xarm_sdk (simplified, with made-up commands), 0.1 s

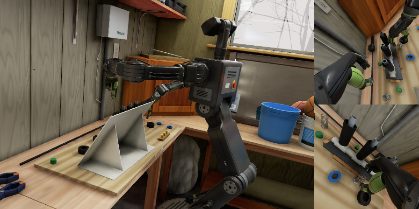R 450 80 101, 0 0 -100, 92 39 0, 41, tips 15 19 125, 24 75 126, 6 75 126, -10 40 66, -22 39 59. L 504 314 251, 0 0 -100, -69 72 0, 35, tips 15 -22 124, 23 -71 125, 7 -72 125, -9 -40 66, -22 -39 60. Base. Camera -573 1315 584, 58 -78 -24, -78 -62 12
right.set_servo_cartesian([449.7, 80.4, 101.0, -180.0, 0.1, 112.8])
right.set_gripper_position(362)
right.move_thumb(15.3, 18.8, 124.7)
right.move_index(23.9, 74.5, 125.8)
right.move_middle(6.2, 74.8, 125.6)
right.move_ring(-9.8, 40.1, 65.9)
right.move_little(-21.5, 38.6, 59.1)
left.set_servo_cartesian([504.1, 314.4, 251.1, -179.9, -0.3, -136.2])
left.set_gripper_position(311)
left.move_thumb(14.9, -21.6, 124.3)
left.move_index(23.3, -71.3, 125.0)
left.move_middle(6.6, -72.1, 125.3)
left.move_ring(-9.5, -40.0, 65.8)
left.move_little(-21.7, -39.0, 59.5)
base.move(0.0, 0.0, 0.0)

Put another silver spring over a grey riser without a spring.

right.set_servo_cartesian([450.3, 80.4, 96.9, -180.0, 0.1, 112.8])
right.set_gripper_position(363)
right.move_thumb(15.4, 18.6, 124.7)
right.move_index(23.9, 74.6, 125.8)
right.move_middle(6.1, 74.9, 125.5)
right.move_ring(-9.9, 40.8, 65.4)
right.move_little(-20.4, 38.9, 58.5)
left.set_servo_cartesian([504.2, 314.3, 251.0, -179.9, -0.3, -136.2])
left.set_gripper_position(312)
left.move_thumb(15.0, -21.4, 124.3)
left.move_index(23.2, -71.4, 125.0)
left.move_middle(6.6, -72.2, 125.3)
left.move_ring(-9.5, -40.4, 65.5)
left.move_little(-21.4, -39.2, 58.8)
